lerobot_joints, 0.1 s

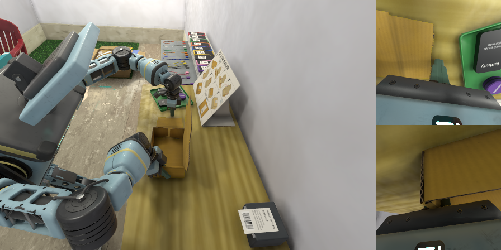R joints 142 24 -113 114 -113 73 -81, 544 -89 875, 52 -5 -85, 8 100 -1, 9. L joints 136 46 -108 87 -81 83 -151, 579 308 867, 0 3 -100, 17 98 3, 0. Torso joints 328. Base. Camera 533 -545 1582, 12 72 -68, 99 -10 7
{"right_j1.pos": 141.6, "right_j2.pos": 24.3, "right_j3.pos": -113.1, "right_j4.pos": 114.1, "right_j5.pos": -112.5, "right_j6.pos": 72.8, "right_j7.pos": -80.6, "right_grip.pos": 8, "left_j1.pos": 136.1, "left_j2.pos": 46.0, "left_j3.pos": -108.3, "left_j4.pos": 87.3, "left_j5.pos": -81.3, "left_j6.pos": 83.0, "left_j7.pos": -150.8, "left_grip.pos": 0, "t1.pos": 328.5, "forward.pos": 0.0, "left.pos": 0.0, "turn_left.pos": 0.0}

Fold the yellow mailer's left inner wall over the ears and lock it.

{"right_j1.pos": 141.2, "right_j2.pos": 24.0, "right_j3.pos": -113.7, "right_j4.pos": 114.2, "right_j5.pos": -114.2, "right_j6.pos": 72.9, "right_j7.pos": -79.4, "right_grip.pos": 7, "left_j1.pos": 135.7, "left_j2.pos": 46.3, "left_j3.pos": -108.5, "left_j4.pos": 88.5, "left_j5.pos": -81.8, "left_j6.pos": 82.6, "left_j7.pos": -149.6, "left_grip.pos": 0, "t1.pos": 328.3, "forward.pos": 0.0, "left.pos": -0.1, "turn_left.pos": 0.0}
